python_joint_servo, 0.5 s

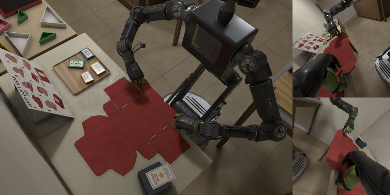R joints 19 56 -29 117 90 -64 -46, 363 -169 38, 3 17 -99, 17 97 17, 12, tips 17 28 103, 17 67 107, 6 43 75, -10 40 66, -21 39 59. L joints 19 56 -31 118 90 -63 -45, 360 166 36, 4 -16 -99, -17 97 -17, 13, tips 17 -27 104, 17 -67 107, 6 -43 75, -10 -40 66, -21 -39 59. Torso joints 415. Base. Camera 881 418 1171, -37 -37 -85, -76 65 5
right.servo_j([0.330, 0.969, -0.508, 2.041, 1.578, -1.123, -0.809])
right.gripper.move(0.012)
right.move_thumb(0.017, 0.028, 0.103)
right.move_index(0.017, 0.067, 0.107)
right.move_middle(0.006, 0.043, 0.075)
right.move_ring(-0.010, 0.040, 0.066)
right.move_little(-0.021, 0.039, 0.059)
left.servo_j([0.338, 0.983, -0.537, 2.060, 1.562, -1.093, -0.789])
left.gripper.move(0.013)
left.move_thumb(0.017, -0.027, 0.104)
left.move_index(0.017, -0.067, 0.107)
left.move_middle(0.006, -0.043, 0.075)
left.move_ring(-0.010, -0.040, 0.066)
left.move_little(-0.021, -0.039, 0.059)
torso.move(0.415)
base.move(0.000, 0.000, 0.000)

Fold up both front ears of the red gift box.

right.servo_j([0.329, 0.960, -0.516, 2.042, 1.568, -1.117, -0.802])
right.gripper.move(0.008)
right.move_thumb(0.018, 0.032, 0.105)
right.move_middle(0.006, 0.044, 0.075)
right.move_ring(-0.010, 0.040, 0.067)
left.servo_j([0.338, 0.973, -0.545, 2.060, 1.553, -1.088, -0.781])
left.gripper.move(0.008)
left.move_thumb(0.018, -0.032, 0.104)
left.move_ring(-0.010, -0.040, 0.067)
